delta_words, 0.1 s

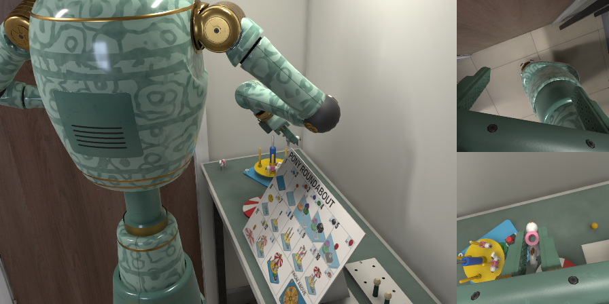R 176 631 1310, 62 77 15, 24 0 -97, 17. L -413 689 1368, 7 98 20, 95 0 -31, 110. Base. Camera 866, -2 46 89, 100 4 0

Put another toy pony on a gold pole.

R left 26 down 7 away 30 ccw 12 tipright 1 close 9 L right 0 B500500500
